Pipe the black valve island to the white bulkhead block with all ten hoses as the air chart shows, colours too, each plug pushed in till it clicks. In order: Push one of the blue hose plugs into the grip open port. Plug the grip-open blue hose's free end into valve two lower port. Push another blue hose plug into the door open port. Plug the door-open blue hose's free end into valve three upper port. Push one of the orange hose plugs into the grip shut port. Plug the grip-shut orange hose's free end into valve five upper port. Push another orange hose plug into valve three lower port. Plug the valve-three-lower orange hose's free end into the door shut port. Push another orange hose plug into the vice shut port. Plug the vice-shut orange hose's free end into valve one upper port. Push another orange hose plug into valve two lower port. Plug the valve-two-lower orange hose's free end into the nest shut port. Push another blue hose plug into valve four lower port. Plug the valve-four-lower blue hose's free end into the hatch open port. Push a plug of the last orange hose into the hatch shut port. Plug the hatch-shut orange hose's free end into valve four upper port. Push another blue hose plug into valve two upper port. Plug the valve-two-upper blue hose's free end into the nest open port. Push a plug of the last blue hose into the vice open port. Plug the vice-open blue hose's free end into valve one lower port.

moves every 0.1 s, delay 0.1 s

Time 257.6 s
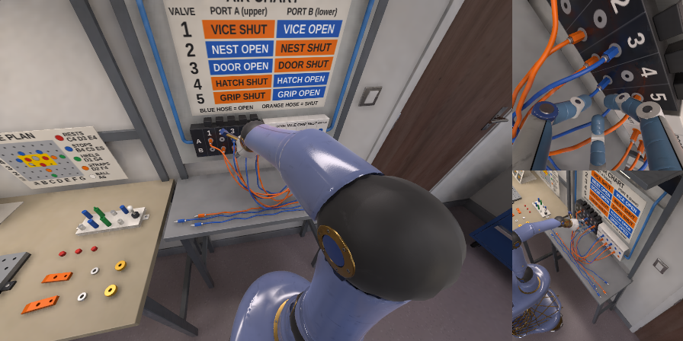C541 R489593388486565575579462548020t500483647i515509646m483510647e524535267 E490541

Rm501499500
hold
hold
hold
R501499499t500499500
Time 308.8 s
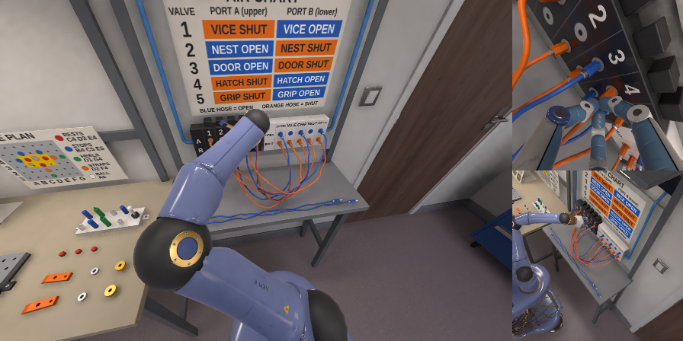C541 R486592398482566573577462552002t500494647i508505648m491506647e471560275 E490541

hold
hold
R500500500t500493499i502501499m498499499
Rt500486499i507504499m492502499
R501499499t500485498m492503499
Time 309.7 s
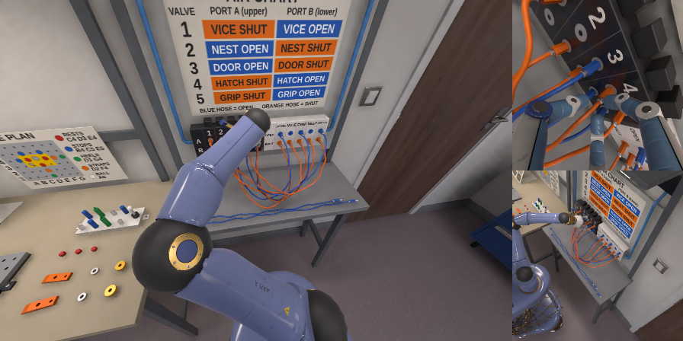C541 R487590396482566573577462552021t500481646i515509647m483509646e472559273 E490541

R505483480
R505483480m501500500e500499486
R504486485
R502492492
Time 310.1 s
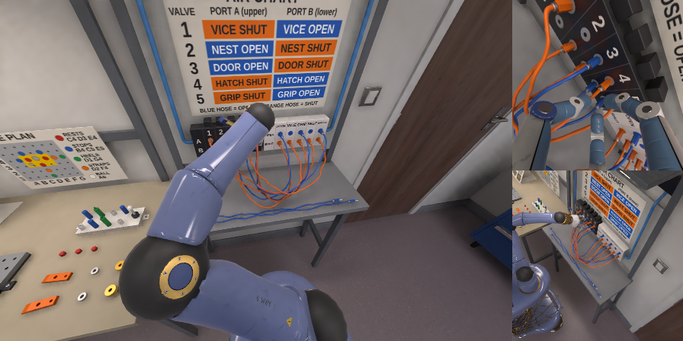C541 R489583388482565574577462552020t500482646i515509647m484509647e472558267 E490541

hold
hold
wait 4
R500500501
hold
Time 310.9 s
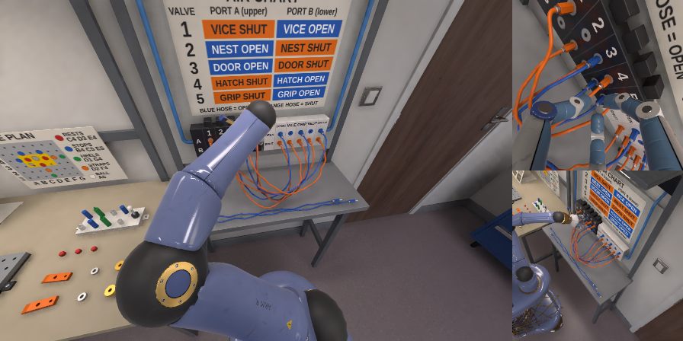C541 R489583387483566573577462552020t500482646i515509647m484509647e472558267 E490541

hold
hold
R498498490499496500500t500499500i501501500
R495498479499492499500
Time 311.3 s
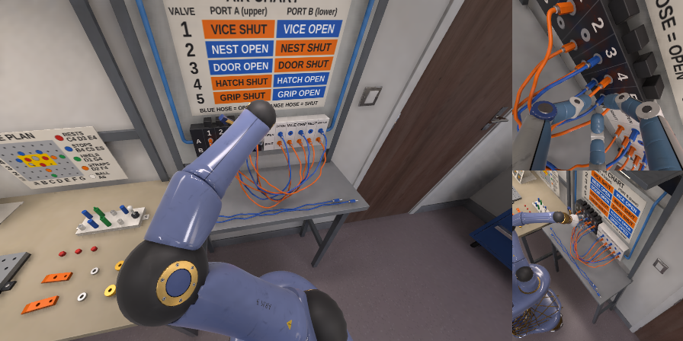C541 R488583386481566573576462554020t500482646i516509647m484509647e473558266 E490541

R489502470499489499500
R481511466499486499500e504498471
R474520465499484499500e503500471
R471526465498483499500e504501472
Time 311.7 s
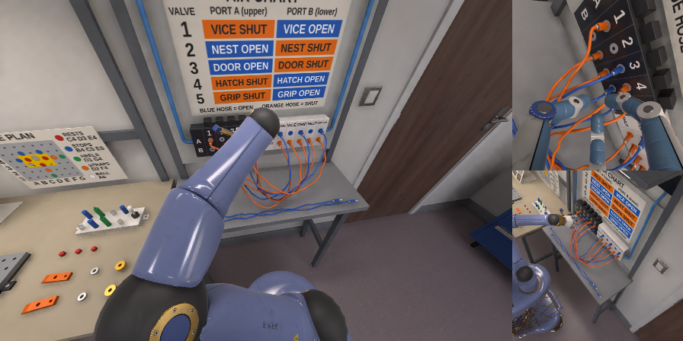C541 R481587373469567568564462567021t500481646i516510647m484509647e475556254 E490541

R469530468498482499500e505500476
R469533471498482499500e506499482
R468536475498483499500e506498487
R468537477498483499500e506497492
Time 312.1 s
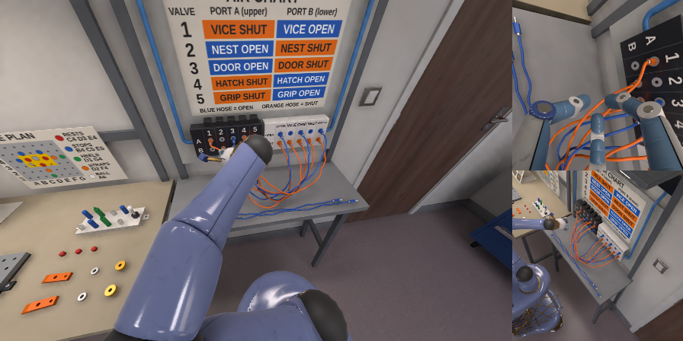C541 R468600360454568557544462581021t500481646i516510647m484509647e477557246 E490541

R468539480498483499500e505496498
R469540482498484499500e504496503
R469540484498485499500e502497507
R469540485499485499500e498499512
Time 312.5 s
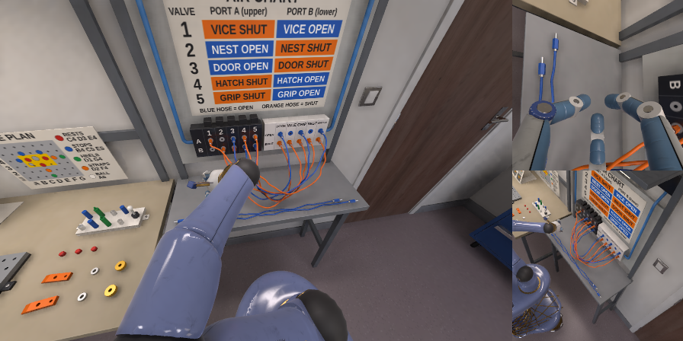C541 R454617352444570543524463590021t500481646i516510647m484509647e478555246 E490541

R469541486499485499500e494501516
R470541488499486500500e490505519
R473538491499487500500e487508520
R477534494499489499500e485511519
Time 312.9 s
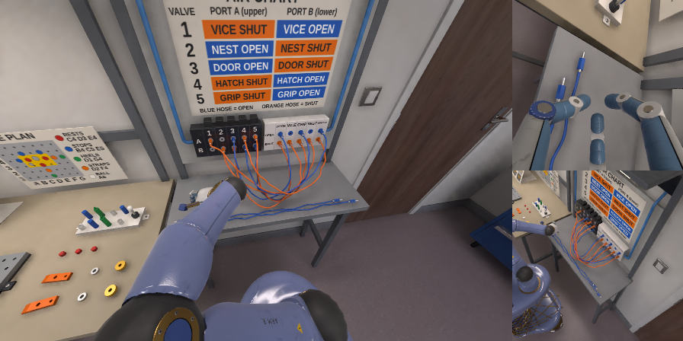C541 R441634346437571530505464593021t500481646i516510647m484509647e474557252 E490541

R482528497499491499500
R488521499499493500500
R495511500
R499503500
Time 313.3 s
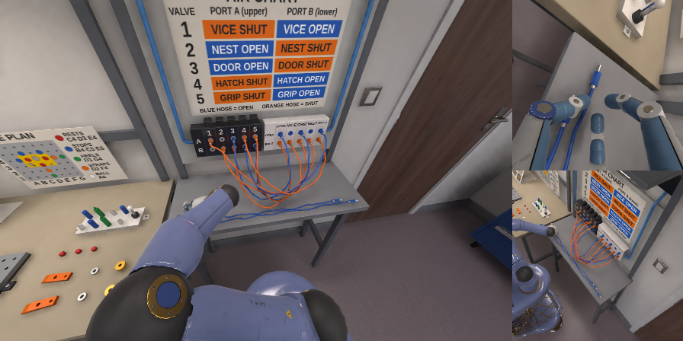C541 R436644345435572523495466594021t500481646i516510647m484509647e469561258 E490541

R500500500
hold
R499500501
R496502502
R491506503500501500500
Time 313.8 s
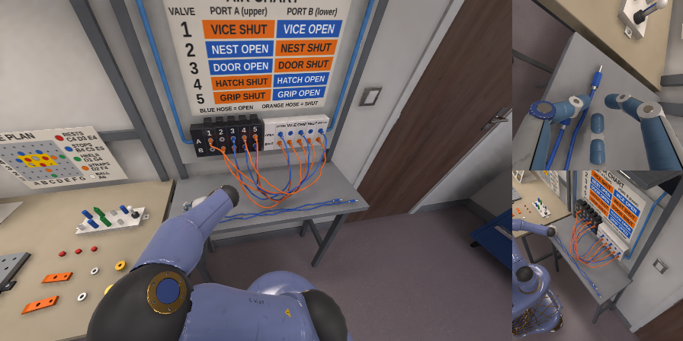C541 R435644345435572523495466594021t500481646i516510647m484509647e469562258 E490541

R488509504
R488511504500502500500
R491511503
R495512501
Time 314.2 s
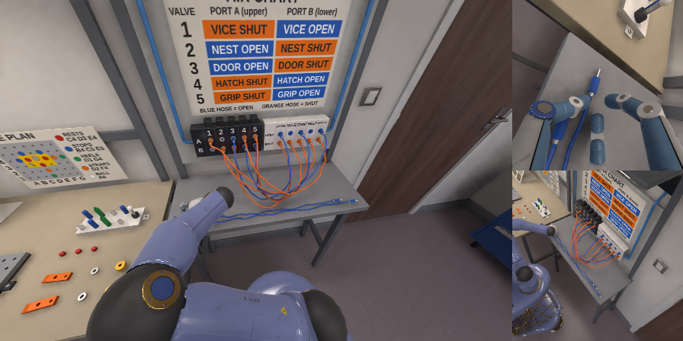C541 R431648347435572524497466594021t500481646i516510647m484509647e465565259 E490541

R498510501
R499507501
R500504500t500499501
Rm499500500
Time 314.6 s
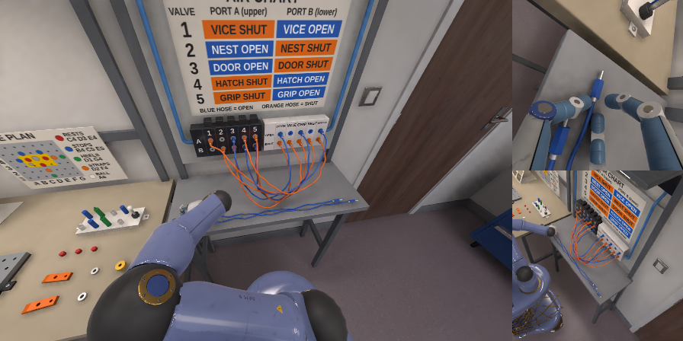C541 R430651347435572524497466594019t500483645i516510647m485509646e464567260 E490541

Rt500497502m498500500
Rt500496502
Rt500499502i498498500m501498501
Rt500502502i496497500m503497501
Rt500502501i496497500
R500503501t500503501i495497500m504497500
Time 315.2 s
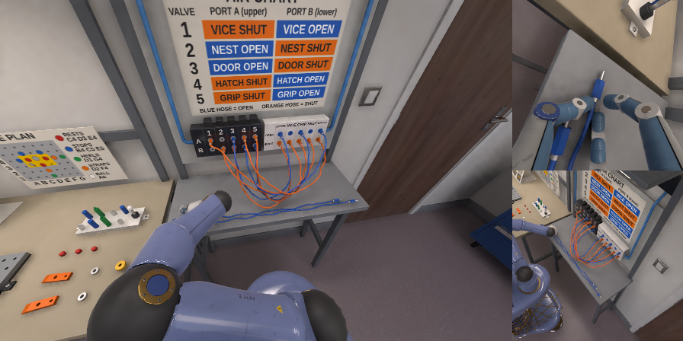C541 R430651347435572524497466594012t500488646i513507647m488508647e464567260 E490541

Rt500503501i495497500m504497500
Rt500503501i495497500m504496500
Rt500504501i495497500m505496500
Rt500505500i499500499m501498499
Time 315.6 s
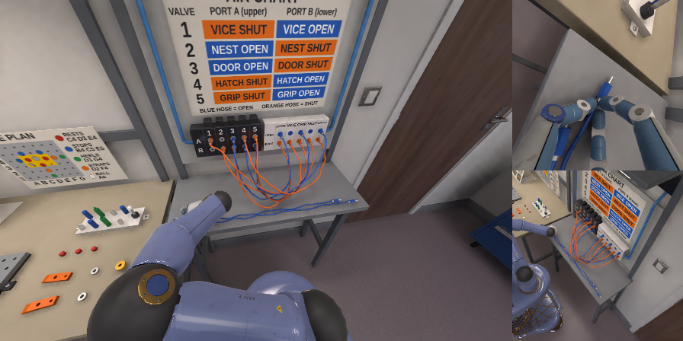C541 R430651347435572524497466594005t500491647i510505648m491507648e464567260 E490541

Rt500506500
Rt500507496i489494494m511492494
R500501501
R500498501t500505496i490494495m511490494
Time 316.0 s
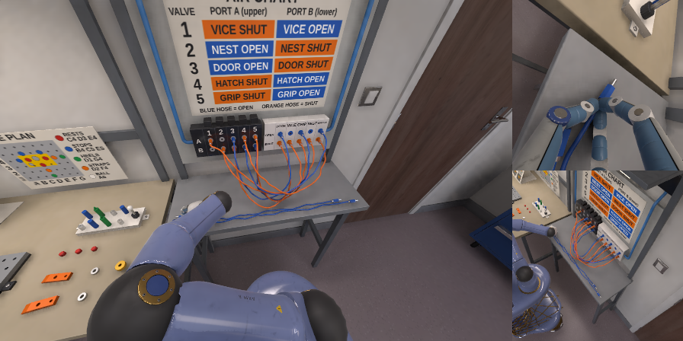C541 R430651347435572524497466594002t500493647i507504646m491507648e464567260 E490541

R501493500i492495496m510492494
R502487499
R504483499i493496496
R503488499t500508496i492495495m511492493
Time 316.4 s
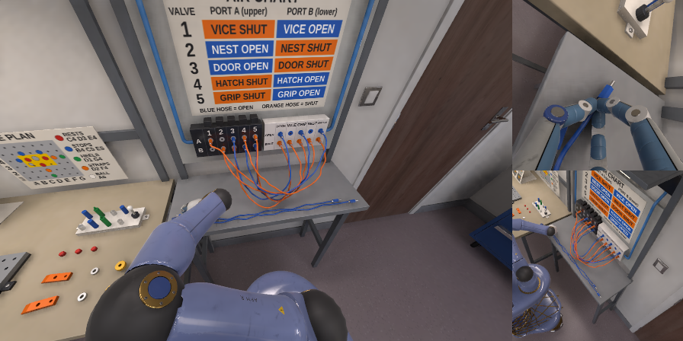C541 R431646347435572524497466594001t500492647i506503646m492506648e466564259 E490541

R501495500t500509495i490495494m513491492
Rt500510495i489494494
Rt500511494i489494493m515490491
Ri490494493m515490490
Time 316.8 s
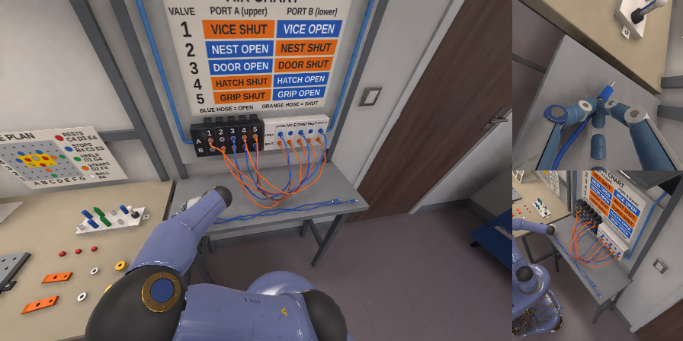C541 R431646347435572524497466594000t500492647i503502645m492506647e467564258 E490541

Rt500512494i504502502m516490490
hold
hold
hold
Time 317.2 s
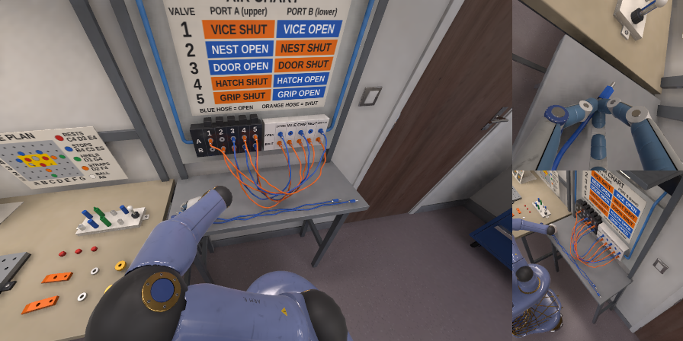C541 R431646347435572524497466594001t500493647i507505647m492506647e467564258 E490541

hold
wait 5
Re497503498
Re492511495
Re487517493
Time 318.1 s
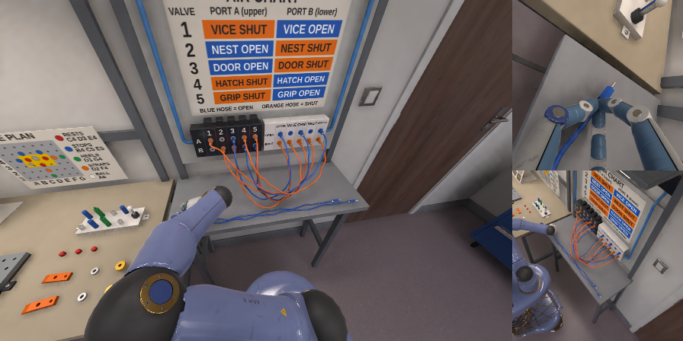C541 R431646347435572524497466594001t500493647i507505647m492506647e465566258 E490541

R500499499500501500500e487518491
R503491499500504500500e495508487
R507482498501508501500
R513470500501511501500
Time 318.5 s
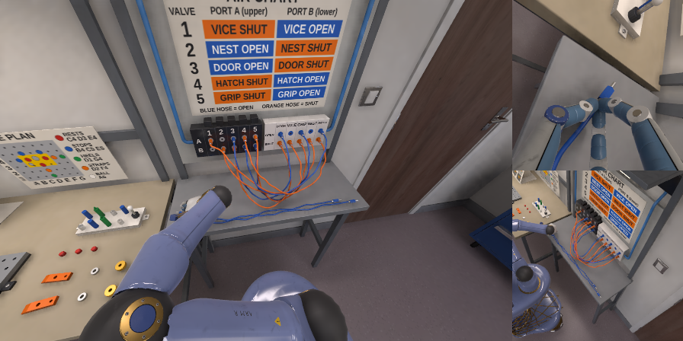C541 R432642346437572528503465594001t500493647i507505647m492506647e464569252 E490541

R516461502501514501500
R518455505501516501500e515490474
R519452507501517501500e512495475
R520451509501517501500e509498480
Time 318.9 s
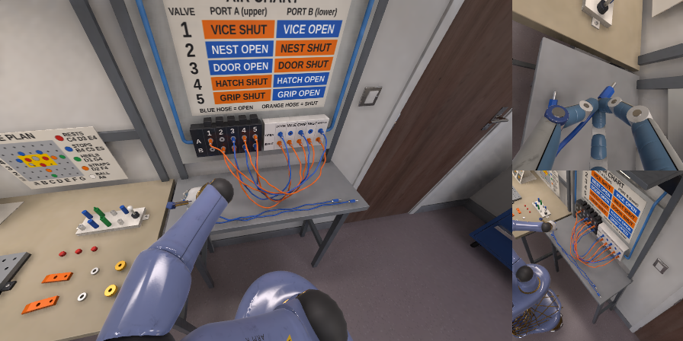C541 R439624348443570543523464590001t500493647i507505647m492507647e470564242 E490541

R520450511501517501500e506501485
R520451513501517500500e501504490
R521452515501518500500e498504496
R522454518502519501500m515489490e499500502
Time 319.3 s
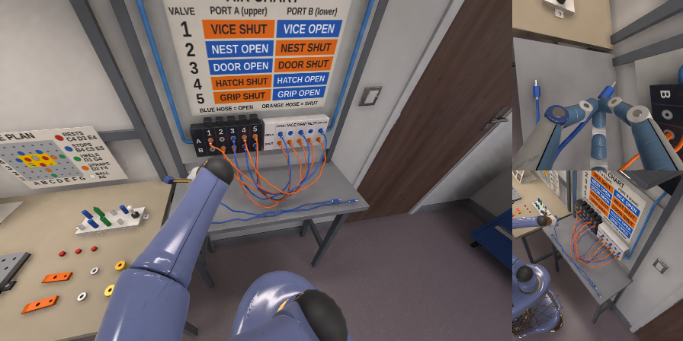C541 R448603354455570556545463582001t500493647i507505647m492507647e472565238 E490541

R522456522502519501500e495501508
R522462527502520501500e489505517
R521470532502520501500e486507524
R520483538502519501500e485508532
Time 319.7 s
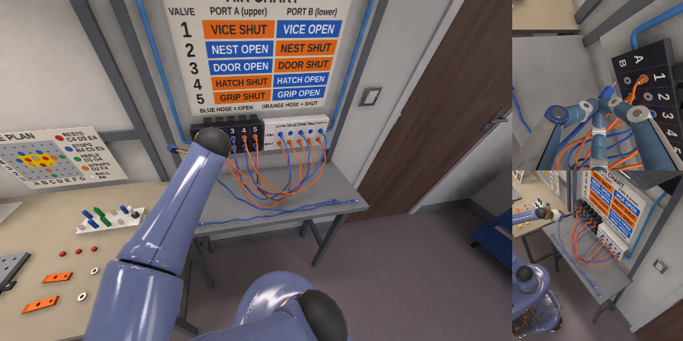C541 R459586367474567569569463563001t500493647i507505647m492507647e468566244 E490541

R518495543501517501500e484509537
R512505541501513501500
R507511534502509500500
R503511525502506500500
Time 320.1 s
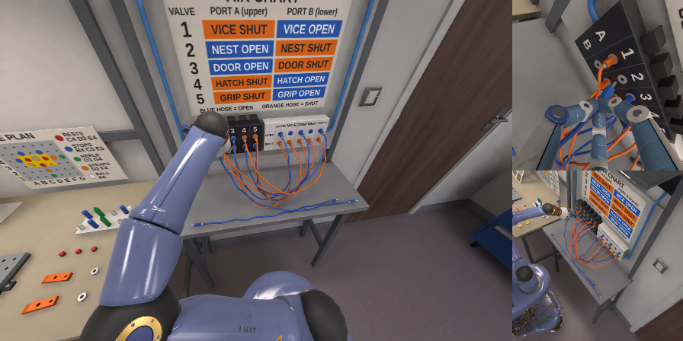C541 R464589383486567573579462549001t500493647i507505647m492507647e463569258 E490541

R500509517501504500500
R499504509
hold
R500500500
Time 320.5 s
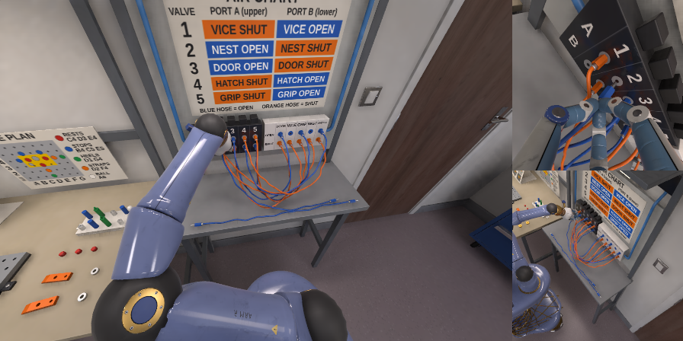C541 R464590386488566574580462547001t500493647i507505647m492507647e461570262 E490541

hold
hold
R501501503
R501502506
R501502507
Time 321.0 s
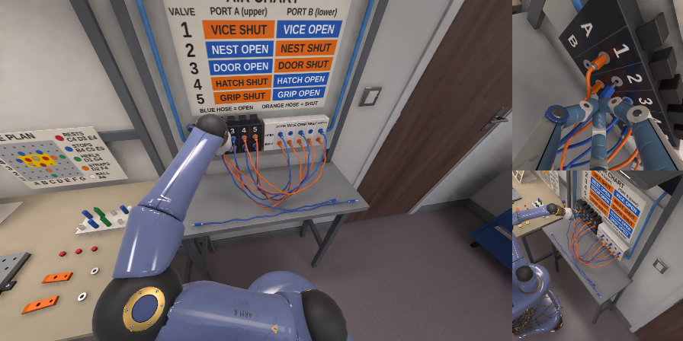C541 R464591388488566574580462547001t500493647i507505647m492507647e462570263 E490541

R501502505
R501502503
R501502502
R501501502
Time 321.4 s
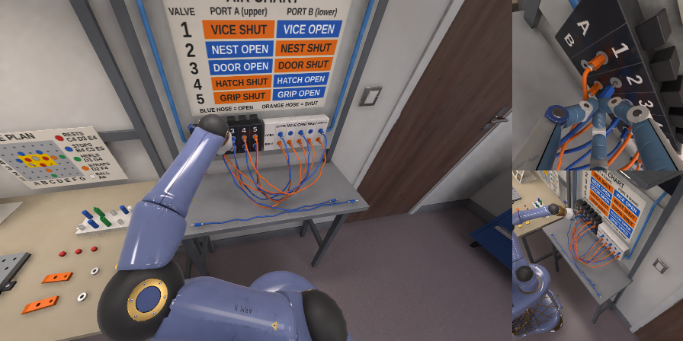C541 R464592389488566574580462547001t500493647i507505647m492507647e462570265 E490541

R501501503
R501501503
R500501503
R500500503
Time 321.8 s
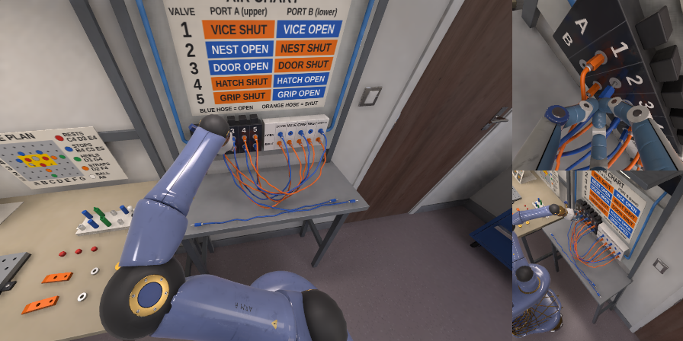C541 R465593391488566574580462547001t500493647i507505647m492507647e462570266 E490541

R499499503
hold
hold
hold
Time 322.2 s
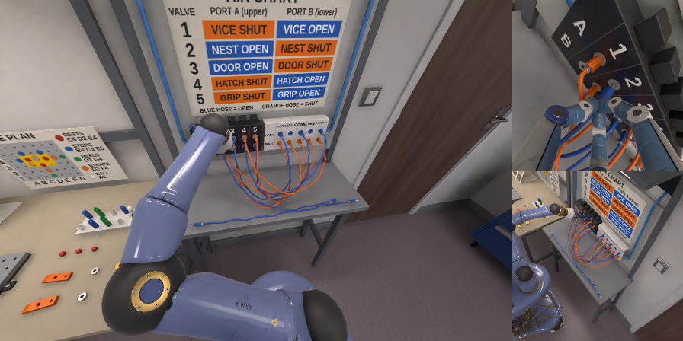C541 R464592391488566574580462547001t500493647i507505647m492507647e462570267 E490541

R500500505e499503506
R499500509
R498500512
R498499513
R498500514i500498499
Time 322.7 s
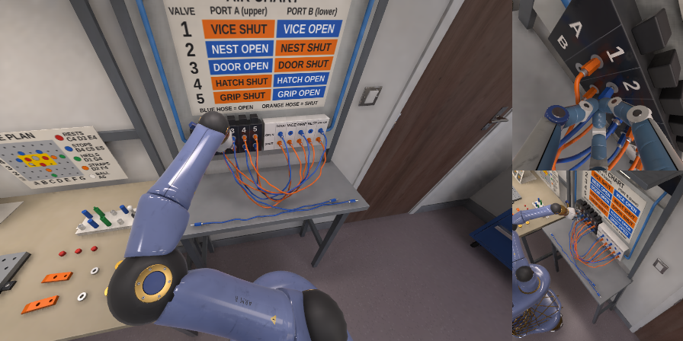C541 R464592394488566574580462547001t500493647i507505647m492507647e462571271 E490541

R498501516
R498501513i502498500
R498501511i504499502
R499502505i506500503
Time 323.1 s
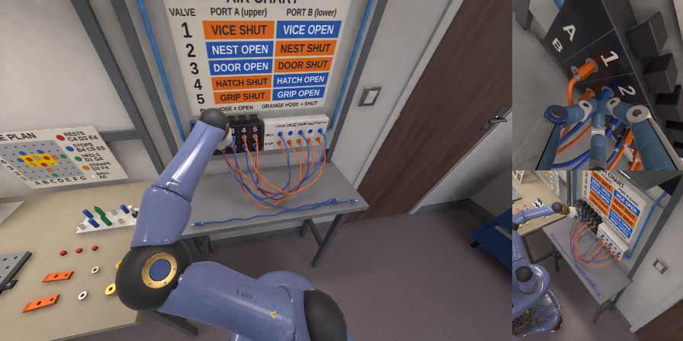C541 R463592397488567573580463547000t500492647i505503645m491505647e462570273 E490541

R500502500i507500504
R501502497i507500504
R501501496i507499503
R501501498i505499502
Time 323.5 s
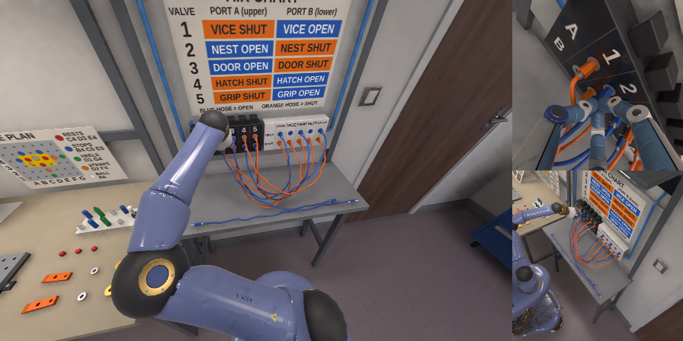C541 R464592394488566574580462547002t500492647i509504648m492505647e462570269 E490541

Ri502500500
Ri499501499
R500500499i496501497
Rt500497499i498501498m500499499
R500500500t500491499i504503499m494502499
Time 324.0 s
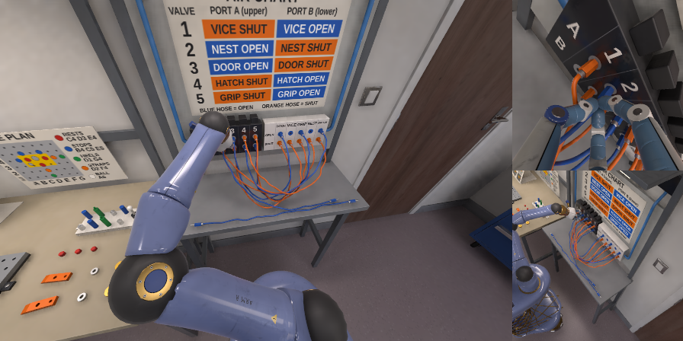C541 R464592394488566574580462547002t500493647i508505647m492506647e462570269 E490541

R500500501t500487499i507504500m492504499
R500499500t500488499m492503498
R500498498t500496501m495502500
R501496495t500500501m499500501
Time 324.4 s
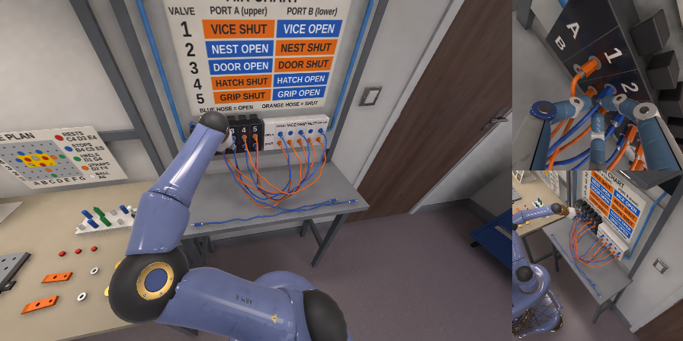C541 R464592394488566574580462547020t500480646i514508646m484509646e462570269 E490541

R502492491t500502501m501500501
R503486484t500502500e500498488
R504482479e501497485
R503483480e502497485
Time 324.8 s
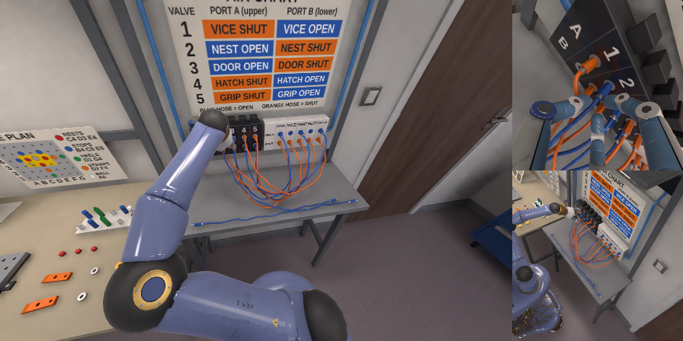C541 R465587388487566574580462547020t500482647i515509646m484509647e462569264 E490541

R503487485e503497489
R502493492e502498494
R501497497e500499499
hold
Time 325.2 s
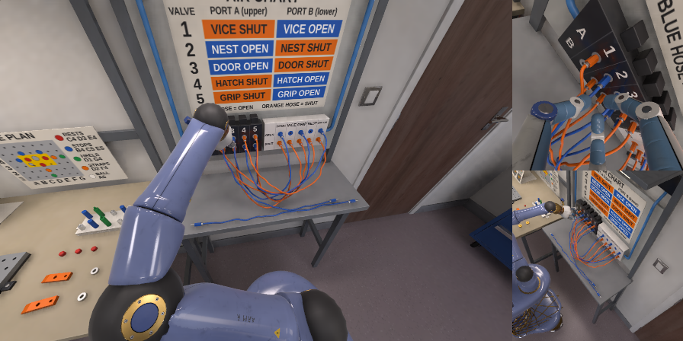C541 R466583383487566574580462547019t500482647i515509646m484509647e463568261 E490541

hold
R507498493500501500500t500498500i502501500m498501500
R516496485499503500500
R527499481499505500500i502501500
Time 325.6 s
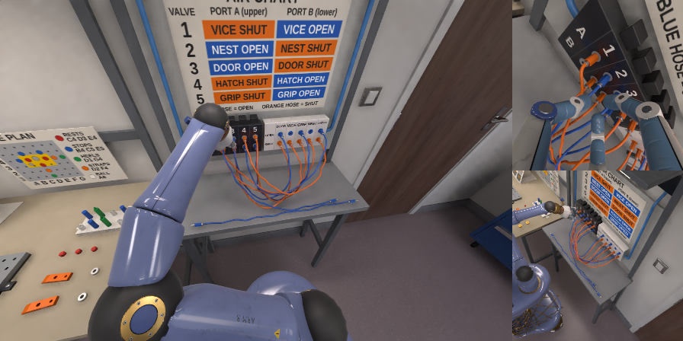C541 R468583381488566574580462546021t500481647i516509646m484510647e464568258 E490541

R536505481499507500500e500503486
R543511481499509500500e498505488
R546515482498510500500e498504491
R548518485498510500500e499503494
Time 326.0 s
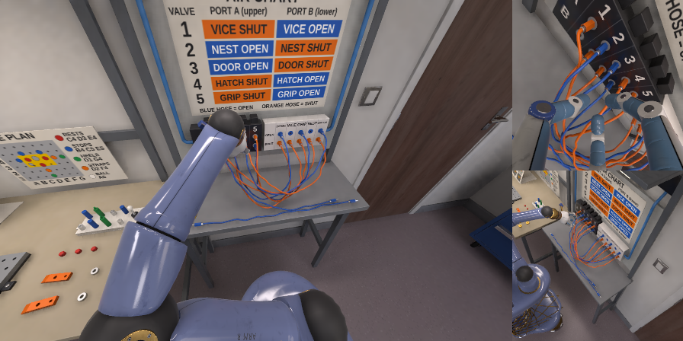C541 R483585374495567574585463538024t500480647i517510646m482510647e464569253 E490541

R548520487498510500500e499503498
R548521488499510500500e498502501
R548523489499510499500e498501504
R548525491498510499500e499500508
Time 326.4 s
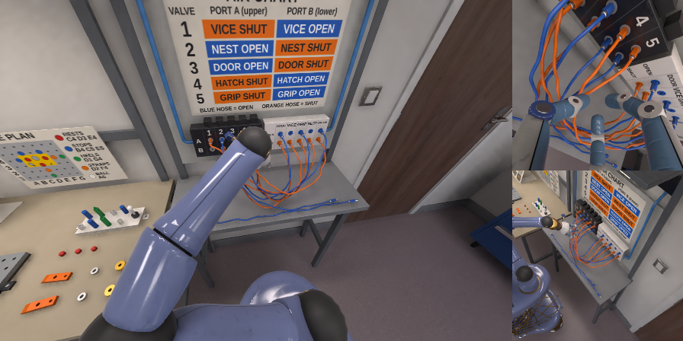C541 R503593368505568574590465527024t500480647i517510646m482510647e464569252 E490541

R548526492498511500500e500498511
R547526493498511500500e501496514
R546527493499511500500e502494516
R546528495499510499500e504493519
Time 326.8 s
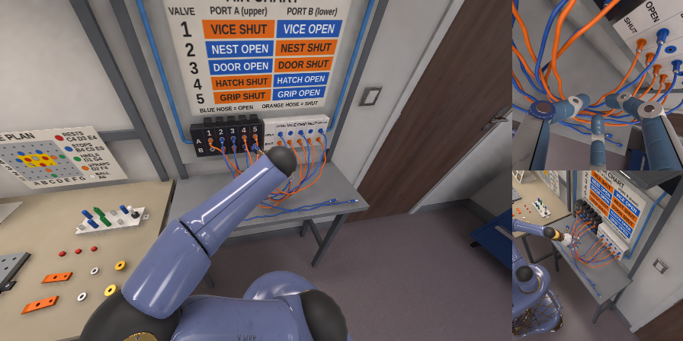C541 R523604365515569571593465515024t500480647i517510646m482510647e465567258 E490541

R546529496499510499500e507490522
R545530496498511500500e510488525
R544531496498511500500e513486528
R544531497499510500500e518484530
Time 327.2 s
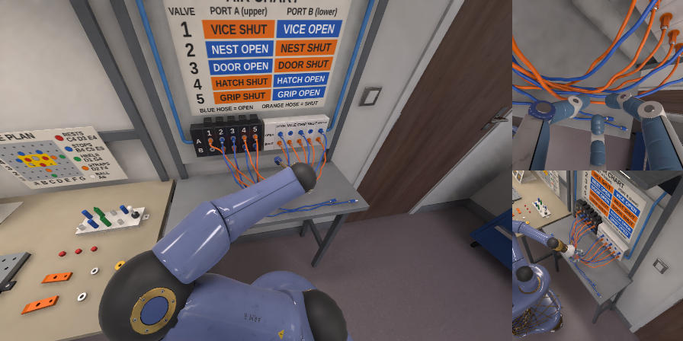C541 R542616363525570567594466502024t500480647i517510646m482510647e469561268 E490541

R544532498499510500500e522483532
R543533498499510500500e526483534
R541533499499510500500e528485537
R536532500499509499500e524492538
